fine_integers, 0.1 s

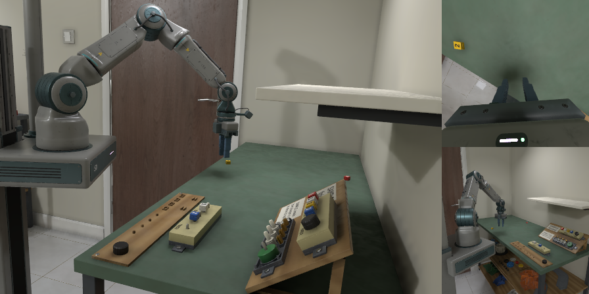R 564 183 882, 0 -1 -100, 35 -94 1, 31. Base. Camera 451 -1057 1164, 8 98 -20, 100 -7 6
56405,18331,88169,30836,5612,2,3052,0,0,0

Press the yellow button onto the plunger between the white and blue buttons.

57748,24439,87954,31152,4137,-35,3051,0,0,2
